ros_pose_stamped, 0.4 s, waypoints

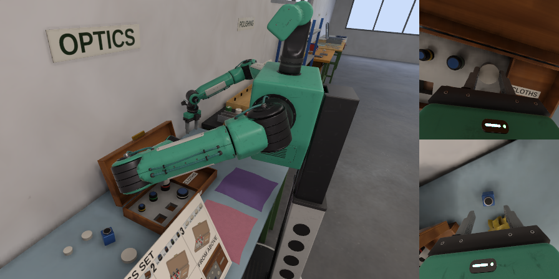R 552 -392 130, 1 0 -100, -34 -94 -1, 68. L 506 53 79, 26 -2 -97, -6 -100 1, 45. Base. Camera 46 898 829, 25 -84 -48, -95 -32 6
right_pose: {position: {x: 0.5520, y: -0.3917, z: 0.1302}, orientation: {x: -0.985, y: 0.171, z: -0.004, w: 0.003}}
right_gripper: {position: 0.0678}
left_pose: {position: {x: 0.5063, y: 0.0525, z: 0.0794}, orientation: {x: 0.991, y: -0.031, z: 0.129, w: 0.008}}
left_gripper: {position: 0.0453}
base: {forward: 0.0000, left: 0.0000, turn_left: 0.000}

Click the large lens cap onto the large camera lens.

right_pose: {position: {x: 0.5530, y: -0.3913, z: 0.1298}, orientation: {x: -0.985, y: 0.171, z: -0.003, w: 0.003}}
left_pose: {position: {x: 0.5063, y: 0.0535, z: 0.0721}, orientation: {x: 0.991, y: -0.032, z: 0.128, w: 0.007}}
left_gripper: {position: 0.0351}
base: {forward: 0.0000, left: -0.0001, turn_left: 0.000}
